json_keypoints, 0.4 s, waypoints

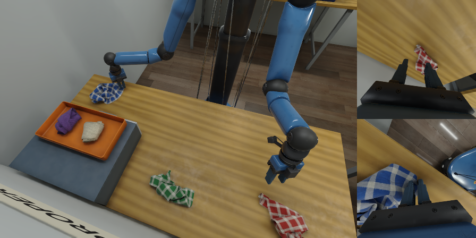R 278 -622 13, 0 0 -100, -71 70 0, 13. L 629 325 173, 31 6 -95, -43 90 -8, 44. Base. Camera 909 60 885, -49 -22 -84, -35 94 -4
{"right": {"points": [277.5, -622.0, 133.1, 289.5, -633.9, 13.2, 266.3, -611.0, 13.0]}, "left": {"points": [592.1, 318.3, 286.6, 614.9, 354.2, 169.9, 642.6, 296.8, 175.2]}, "base": [0.0, 0.0, 0.000]}

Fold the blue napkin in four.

{"right": {"points": [282.0, -625.8, 129.9, 291.0, -634.7, 9.8, 272.4, -616.3, 9.9]}, "left": {"points": [592.5, 317.7, 286.6, 615.1, 353.5, 169.8, 643.2, 296.3, 175.3]}, "base": [0.1, 0.0, 0.000]}
